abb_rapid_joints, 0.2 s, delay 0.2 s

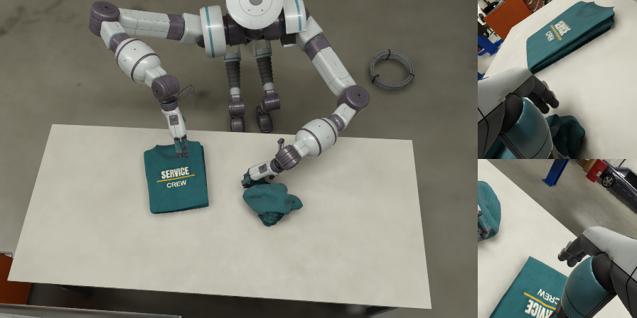R joints 32 116 18 121 95 -58 43, 645 -384 1076, 0 0 -100, 100 0 0, 119, tips 21 -14 152, 30 130 154, 6 130 155. L joints 115 26 -74 87 96 -67 -29, 786 -79 849, 0 1 -100, -8 100 0, 93, tips 22 -1 153, 30 -114 155, 6 -115 154. Torso joints 277. Base. Camera 1487 -218 2638, -42 3 -91, 15 99 -3
T_ROB_R: MoveAbsJ [32.1,116.5,17.9,120.9,94.9,-57.8,43.0], vmax, fine, tool0;
T_ROB_R: g_MoveTo 119.0;
T_ROB_R: Set_thumb [21.3,-13.5,151.9];
T_ROB_R: Set_index [30.0,129.6,153.6];
T_ROB_R: Set_middle [5.7,130.2,154.5];
T_ROB_L: MoveAbsJ [114.7,26.0,-74.3,86.9,95.6,-66.9,-28.8], vmax, fine, tool0;
T_ROB_L: g_MoveTo 92.9;
T_ROB_L: Set_thumb [21.5,-1.3,153.2];
T_ROB_L: Set_index [29.7,-114.4,154.9];
T_ROB_L: Set_middle [6.0,-115.0,154.4];
Set_torso [277.0];
Set_base [0.0,0.0,0.0];

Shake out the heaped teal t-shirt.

T_ROB_L: MoveAbsJ [113.9,26.1,-74.6,87.0,95.1,-66.2,-29.0], vmax, fine, tool0;
T_ROB_L: g_MoveTo 92.3;
T_ROB_L: Set_thumb [21.6,-2.7,153.2];
T_ROB_L: Set_index [29.7,-114.6,154.9];
T_ROB_L: Set_middle [5.9,-114.1,154.4];
